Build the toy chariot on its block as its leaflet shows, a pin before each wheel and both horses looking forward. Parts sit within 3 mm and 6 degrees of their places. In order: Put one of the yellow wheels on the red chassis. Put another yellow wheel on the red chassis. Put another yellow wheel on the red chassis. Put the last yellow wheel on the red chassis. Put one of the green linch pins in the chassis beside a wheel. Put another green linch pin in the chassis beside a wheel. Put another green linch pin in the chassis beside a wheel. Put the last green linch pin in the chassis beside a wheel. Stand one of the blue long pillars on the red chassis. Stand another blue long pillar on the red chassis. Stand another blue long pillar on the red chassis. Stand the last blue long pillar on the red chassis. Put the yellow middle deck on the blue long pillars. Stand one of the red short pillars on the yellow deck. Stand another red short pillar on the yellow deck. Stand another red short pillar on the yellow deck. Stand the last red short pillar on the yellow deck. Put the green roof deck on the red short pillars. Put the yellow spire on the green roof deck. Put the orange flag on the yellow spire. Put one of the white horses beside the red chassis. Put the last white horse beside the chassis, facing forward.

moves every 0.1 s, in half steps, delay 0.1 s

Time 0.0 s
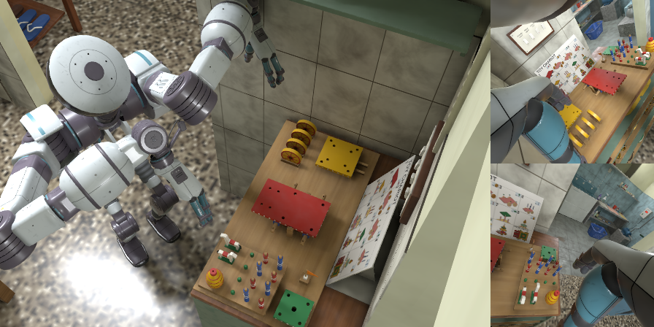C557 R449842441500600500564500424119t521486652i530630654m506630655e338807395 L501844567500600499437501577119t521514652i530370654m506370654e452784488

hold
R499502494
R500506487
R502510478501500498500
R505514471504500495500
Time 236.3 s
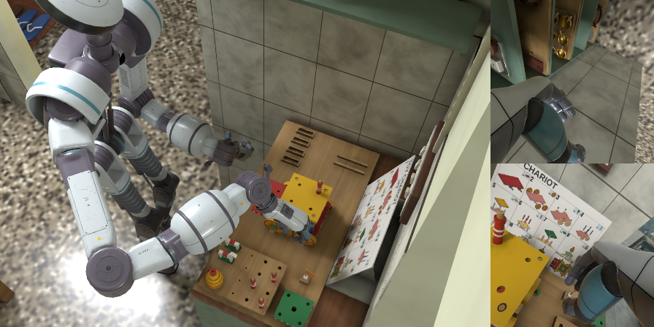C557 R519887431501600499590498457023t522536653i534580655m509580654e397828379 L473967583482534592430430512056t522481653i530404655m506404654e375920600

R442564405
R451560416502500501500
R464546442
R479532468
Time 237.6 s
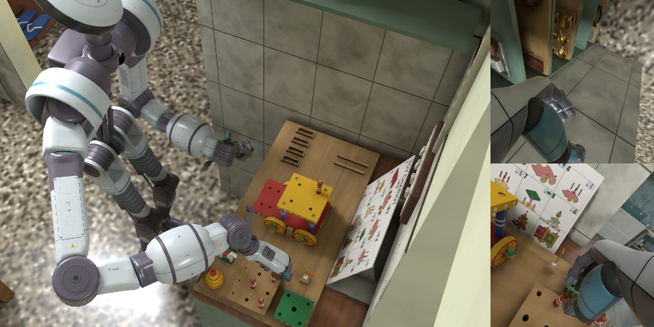C557 R508905413499600501590501457023t522536653i534580655m509580654e380830376 L473967583482534592430430512056t522481653i530404655m506404654e375920600

R500516500t500505500i500495500m500495500
hold
Ri500495500m500495500
Rt499504500i500495500m500495500
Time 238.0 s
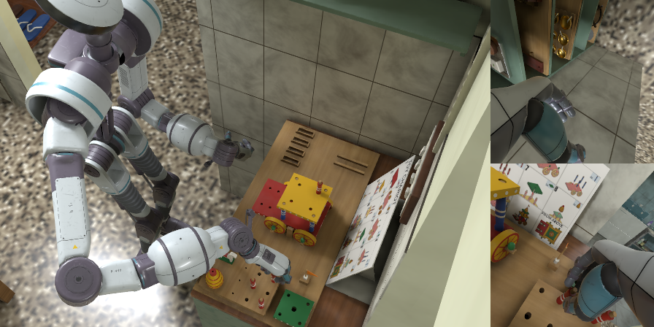C557 R508909413499600500590501457015t522541653i534576655m509576654e381832376 L473967583482534592430430512056t522481653i530404655m506404654e375920600

Ri500495500m500495500
Rt500504500i500495500m500495500
Rt500499500m500501500
Rt501506498i499498499m500498499
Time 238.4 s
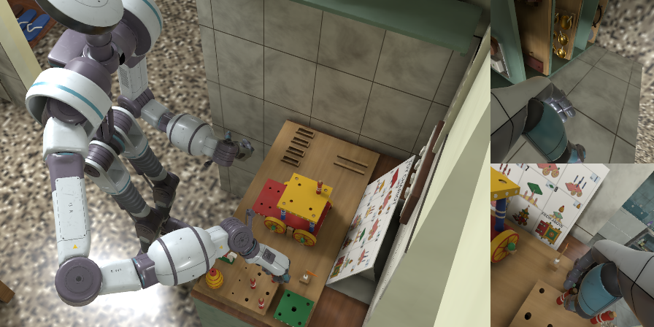C557 R508909413499600500590501457008t521542654i534571655m509571655e381832376 L473967583482534592430430512056t522481653i530404655m506404654e375920600

Rt501513496i498496498m499495497
hold
Rt501511497i499494498
R500496500m500495498
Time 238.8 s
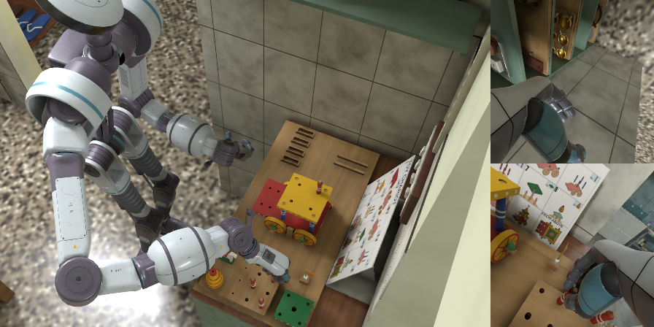C557 R508909413499600500590501457006t521545653i533571655m508571654e381832376 L473967583482534592430430512056t522481653i530404655m506404654e375920600

R500482500
R502464501e501480496
R502442507
R505426514
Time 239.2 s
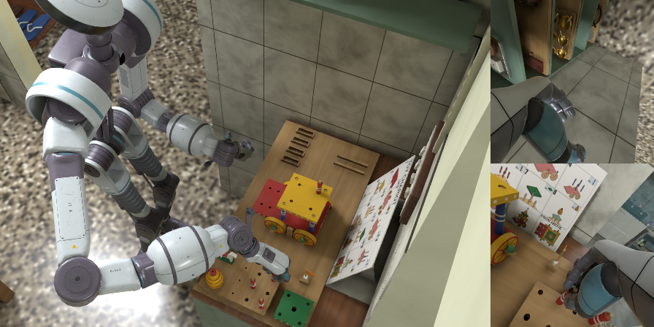C557 R509905413500600500590501457006t521545653i534571655m509571654e380830376 L473967583482534592430430512056t522481653i530404655m506404654e375920600

R510412533498500499500m500494498
R517406553
R526408578e555482507
R532418593t501512496i498493497e575486515
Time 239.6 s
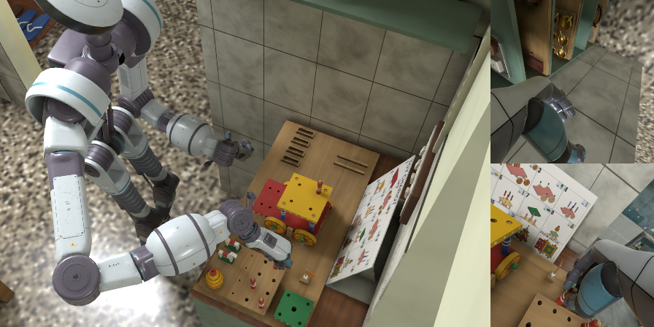C557 R511886421501600500590499456006t521544653i534571655m509571654e386825376 L473967583482534592430430512056t522481653i530404655m506404654e375920600

R536432604t501514495m499493497e587494522
R538442611500500500500t501515495i498492497e595500531
R539448613e600500537
R537446615498500499500e604498542
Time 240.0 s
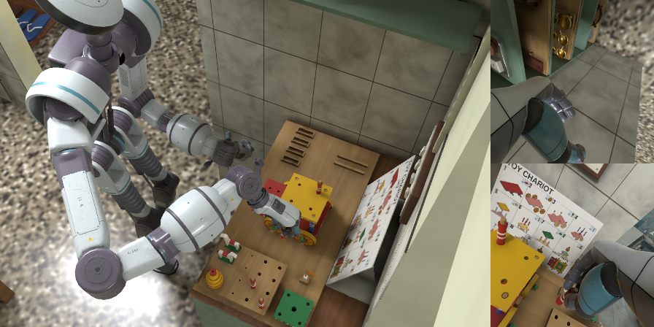C557 R518873442501600500590499456005t521545653i534571654m509571654e405824382 L473967583482534592430430512056t522481653i530404655m506404654e375920600

R537450615e604496548
R537452615e604494555
R539462613e600494560
R535476608498500499500e593498562
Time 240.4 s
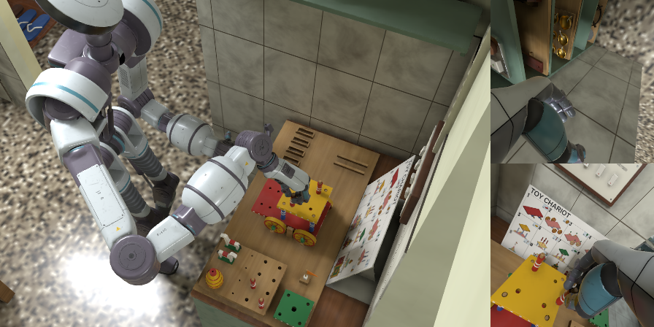C557 R525862465502600499590498456005t521545653i534571654m509571654e426823393 L473967583482534592430430512056t522481653i530404655m506404654e375920600

R527508586e569510551
R520524559e543516536
R509532527e518516519
R503524510501500498500t501509497i499494498m500495497
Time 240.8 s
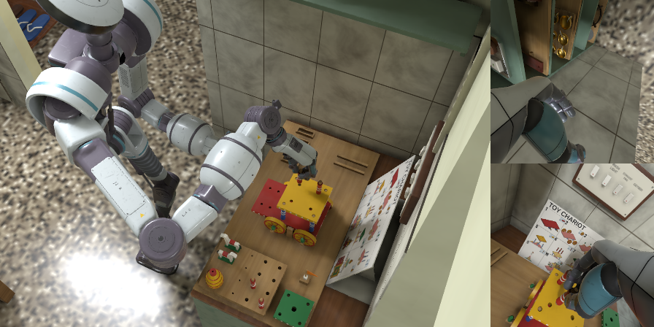C557 R530863480502600498590498456005t521545653i534571654m509571654e436825400 L473967583482534592430430512056t522481653i530404655m506404654e375920600

R498512499
R498506499m500495498
Ri499495498
hold
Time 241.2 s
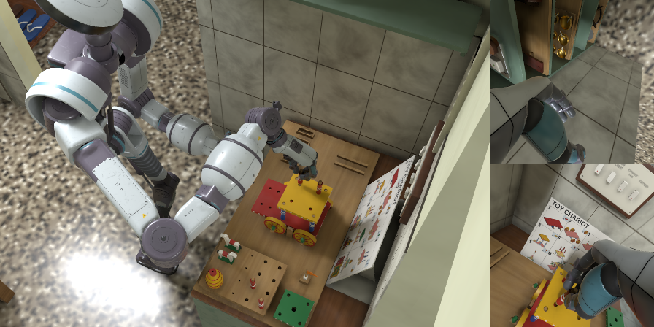C557 R530866481502600499590497456006t521544653i534570654m509571654e436827401 L473967583482534592430430512056t522481653i530404655m506404654e375920600

hold
hold
hold
R498502499
R498506499
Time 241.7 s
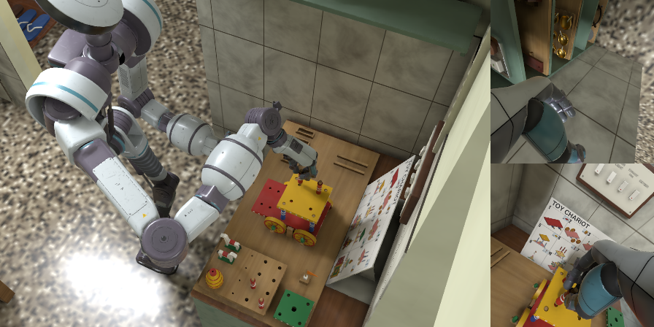C557 R530866481502600499590497456006t521544652i534570654m509571654e436827401 L473967583482534592430430512056t522481653i530404655m506404654e375920600

R498510499
R498510499
R500508500
R500508500
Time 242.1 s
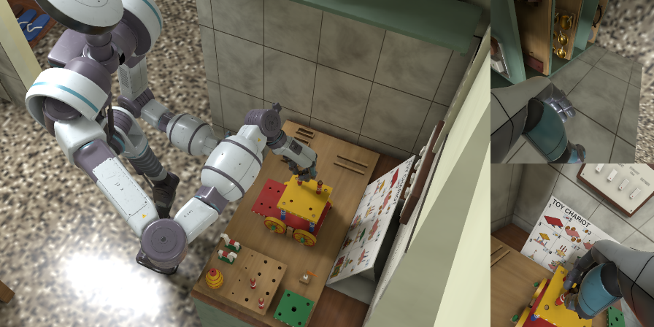C557 R530868481502600499590497456006t521544652i534570654m509571654e435828401 L473967583482534592430430512056t522481653i530404655m506404654e375920600

R500508500
R500510500
R500508500
R500508500
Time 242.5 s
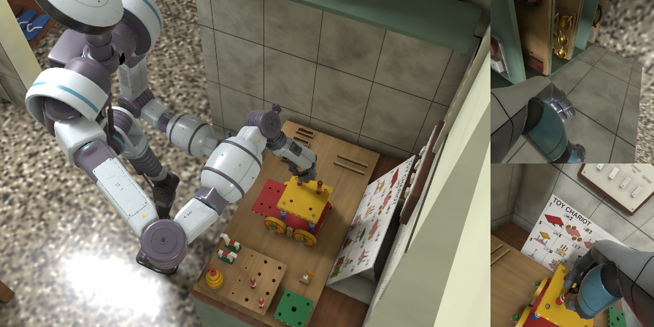C557 R530870481502600499590497456006t521544652i534570654m509571654e435829401 L473967583482534592430430512056t522481653i530404655m506404654e375920600

R500508500
R500508500
hold
hold
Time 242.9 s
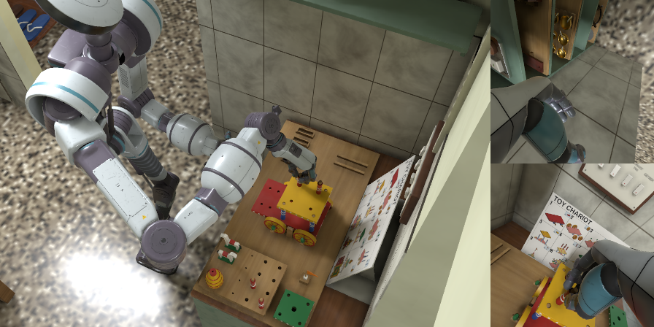C557 R530871481503600499590497456006t521544652i534570654m509571654e435829401 L473967583482534592430430512056t522481653i530404655m506404654e375920600

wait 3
R500502500
hold
Rt500510497i498494498
Rt500512497m500494497
Rt501513496i498493498m500493497
Rt501507498i499496499m500496498
Rt500500499i501500500m499500500
Rt500499500m500501500
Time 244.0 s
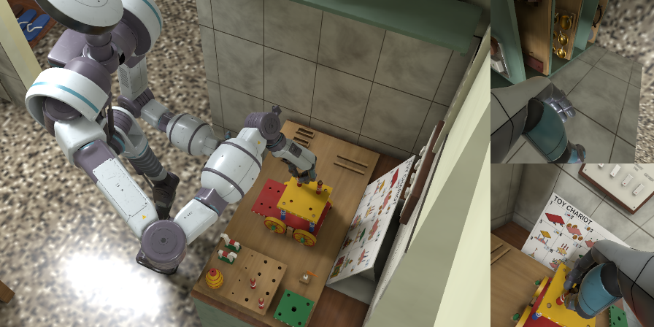C557 R530871481503600499590497456006t521544653i534571654m509571654e435829401 L473967583482534592430430512056t522481653i530404655m506404654e375920600

Ri500501500m500501500
Rt500499500i499501500m500501500
Ri499502500m500502500
Rt500496500i500505500m500505500
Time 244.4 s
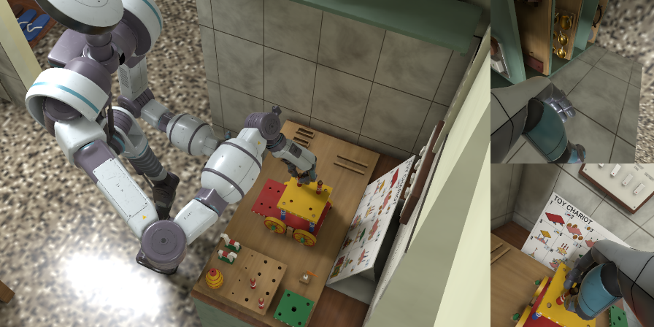C557 R530872481502600499590497456010t521542653i534572655m509573654e435830401 L473967583482534592430430512056t522481653i530404655m506404654e375920600

Ri500505499
Ri500504500m500504500
hold
R500486500
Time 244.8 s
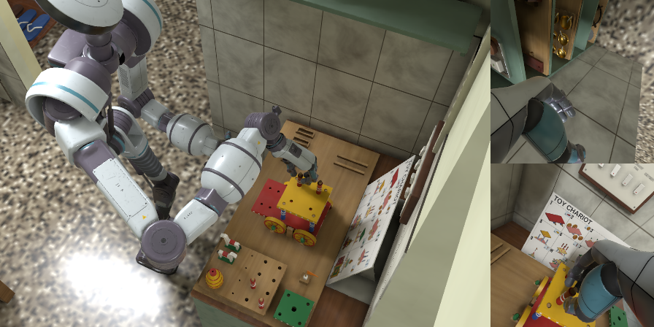C557 R530871481502600499590497456019t521539653i534578654m509578654e435829401 L473967583482534592430430512056t522481653i530404655m506404654e375920600

R500460500
R496440495e503466492
R488438483
R475458458t501497500i500502500m500502500
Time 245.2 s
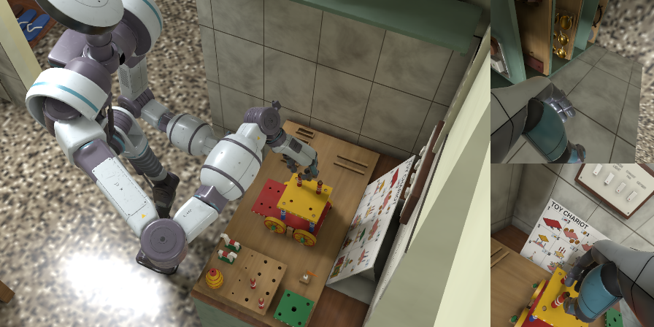C557 R529862480503600499590497456019t521539653i534578655m509578654e435824399 L473967583482534592430430512056t522481653i530404655m506404654e375920600

R462490428
R452524405500500503500e411502439
R445546394e395506436
R444558396e387508440
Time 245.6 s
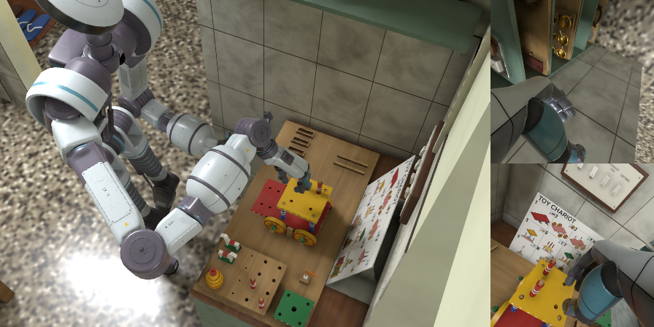C557 R522863466502600499590498456024t522536653i534580655m509580654e424824391 L473967583482534592430430512056t522481653i530404655m506404654e375920600

R446564397502500501500e384510448
R447566398e384508453
R446566397502500501500e387502460
R444568399e390498466
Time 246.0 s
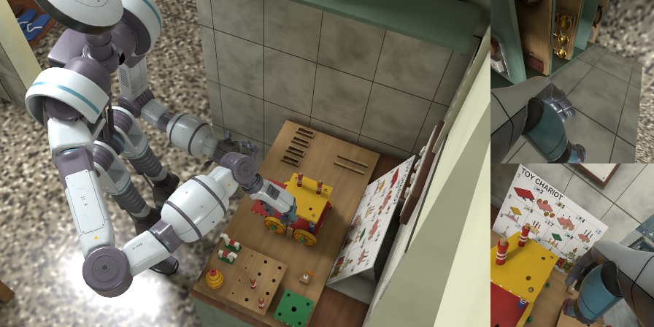C557 R509878442501600499590499457024t522536653i534580655m509580654e395826378 L473967583482534592430430512056t522481653i530404655m506404654e375920600

R446564397
R446564397502500501500
R446566397
R449562405
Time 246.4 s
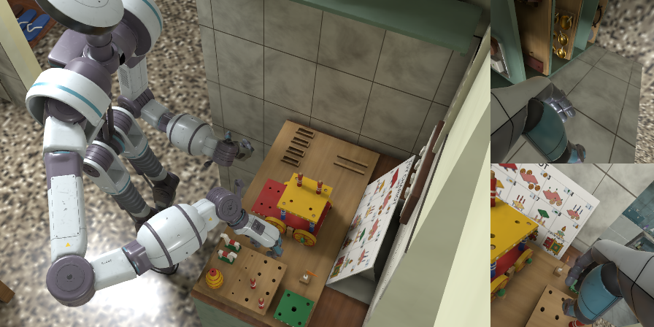C557 R500889424500600500590500457024t522536653i534580655m509580654e379825374 L473967583482534592430430512056t522481653i530404655m506404654e375920600

R455558417
R468544440500500500500
R483530467
R494518488
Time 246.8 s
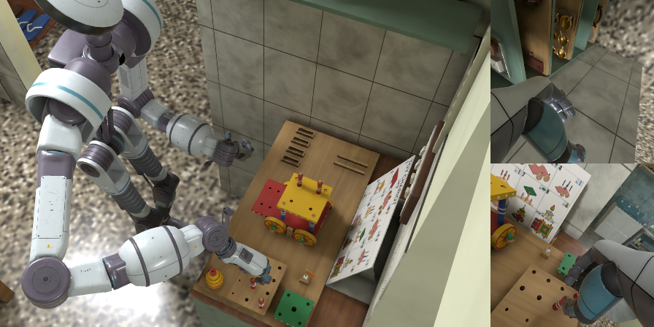C557 R492900409500600500590500457024t522536653i534580655m509580654e364823373 L473967583482534592430430512056t522481653i530404655m506404654e375920600

Re503494500
hold
hold
hold
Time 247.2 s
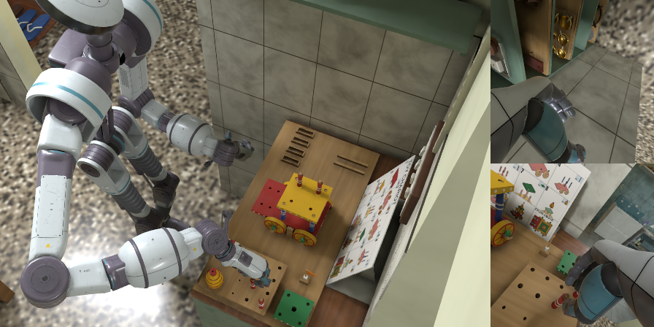C557 R492901408500600500590500457024t522536653i534580655m509580654e363822372 L473967583482534592430430512056t522481653i530404655m506404654e375920600

hold
R502520501
R502538501
R500544500
R501530498t500501500i500498500m500499500
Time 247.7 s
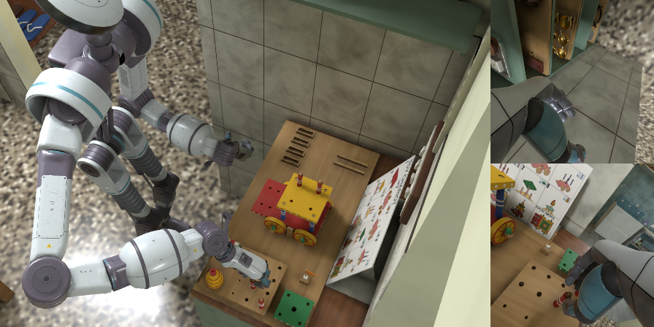C557 R492905408500600500590500457024t522536653i534580655m509580654e364824373 L473967583482534592430430512056t522481653i530404655m506404654e375920600

R500516500t500504500i500495500m500495500
hold
Ri500495500m500495500
Rt500503500i500495500m500495500
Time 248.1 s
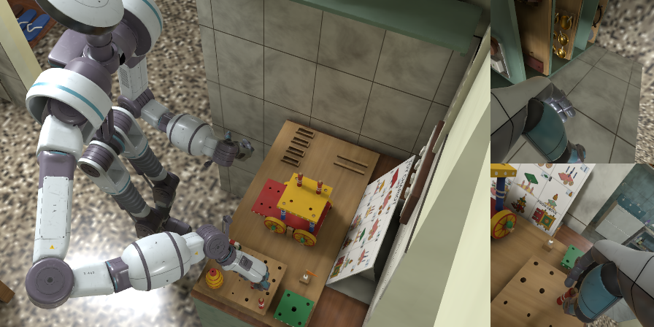C557 R492909408500600500590500457017t522538653i534576655m509577654e364825373 L473967583482534592430430512056t522481653i530404655m506404654e375920600

Ri500495500m500495500
Rt500503500i500495500m500495500
Rt499503500i500495500m500495500
Rt499500500i500499500m500499500
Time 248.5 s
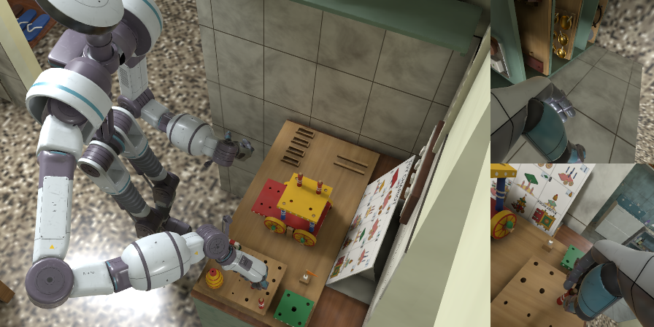C557 R492909408500600500590500457009t522541653i534570655m509571655e364825373 L473967583482534592430430512056t522481653i530404655m506404654e375920600

Rt500506498i499497498m500498498
Rt501513496i498495498m500495497
Rt502516495i498493497m499493496
hold
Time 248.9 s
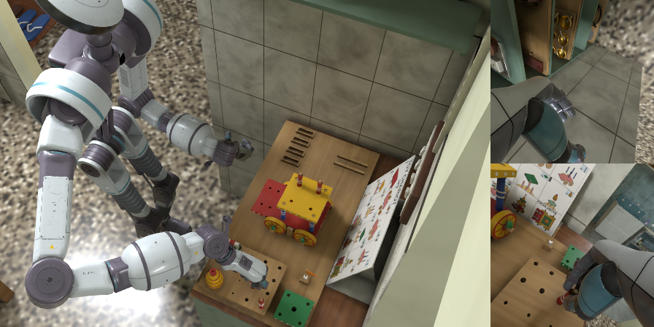C557 R492909408500600500590500457007t521542652i533569655m509570654e364825373 L473967583482534592430430512056t522481653i530404655m506404654e375920600

Ri499492497m499492497
R500496500t502514496
R500482500
R502464501
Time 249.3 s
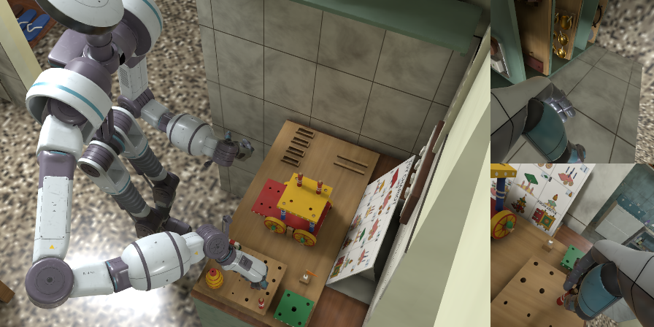C557 R492909408500600500590500457005t522543652i534568654m508569654e364825373 L473967583482534592430430512056t522481653i530404655m506404654e375920600

R507444508
R515430519
R538418539
R556416558e569496505
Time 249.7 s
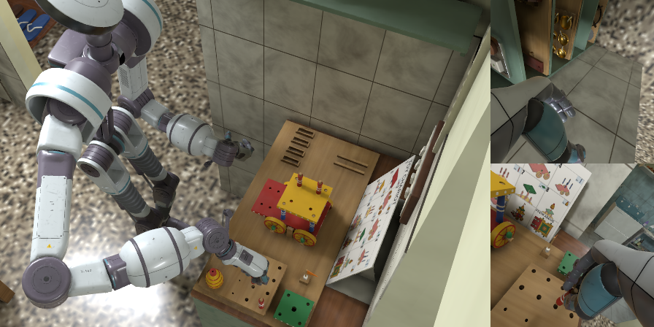C557 R494896410501600500590500457005t522543652i534568654m508569654e367823373 L473967583482534592430430512056t522481653i530404655m506404654e375920600

R571422575497500500500e594502509
R579430584e606506516
R581442588500500500500e616512524
R584440588e616508529
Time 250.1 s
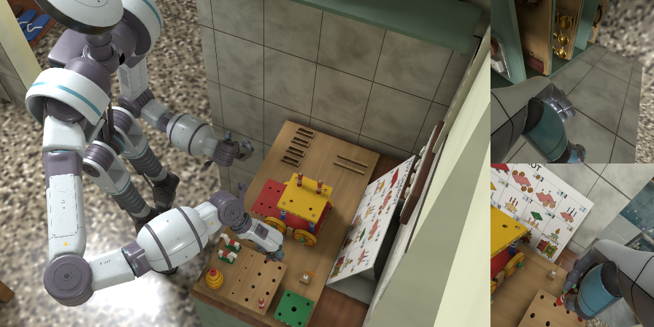C557 R506883423500600499590499457005t522543652i534568654m508569654e381823375 L473968583482534592430430512056t522481653i530404655m506404654e375920600

R581446588498500499500e619504536
R581446591e618500543
R583448589e616496549
R581456588498500499500e612496554
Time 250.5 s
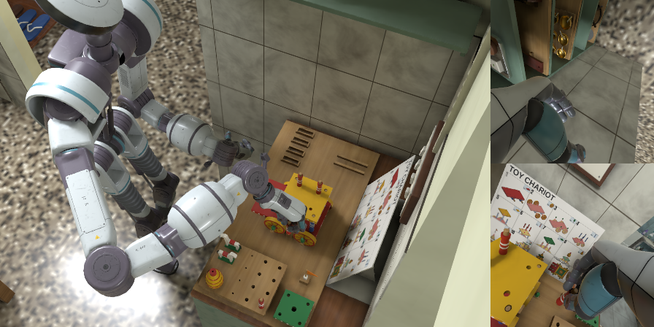C557 R524870444501600499590498457005t522543652i534568654m508569654e411824384 L473967583482534592430430512056t522481653i530404655m506404654e375920600

R571470578e595498551
R555486560500500497500e571500542
R531504534
R510514513
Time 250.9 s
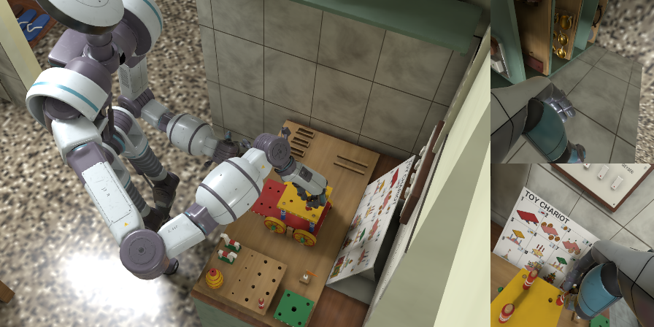C557 R538865458502600499590498457005t522543652i534568654m508569654e427824393 L473967583482534592430430512056t522481653i530404655m506404654e375920600

R502512501
hold
hold
hold
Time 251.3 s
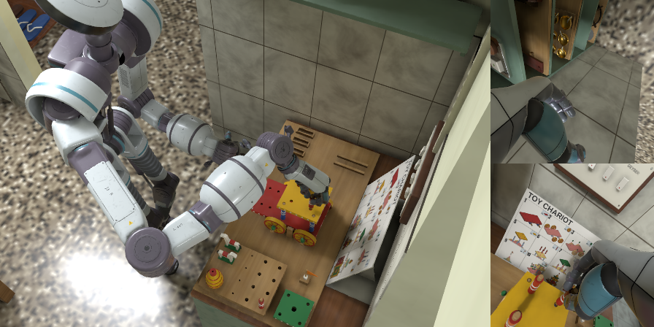C557 R538867459502600499590497457005t522543652i534568654m508569654e427825393 L473967583482534592430430512056t522481653i530404655m506404654e375920600

hold
R498502499
R498506499
R500508500
